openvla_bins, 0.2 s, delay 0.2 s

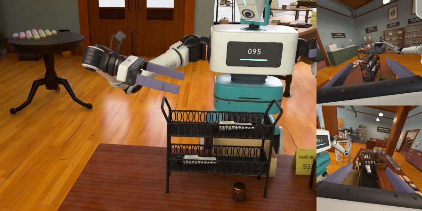R 57 -68 1025, 96 27 -8, -17 34 -92, 128. L 527 -146 1091, -93 19 -31, -36 -35 87, 128. Camera 635, 0 -93 -36

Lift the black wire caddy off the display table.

129 129 127 128 127 127 255 128 128 128 128 128 128 255
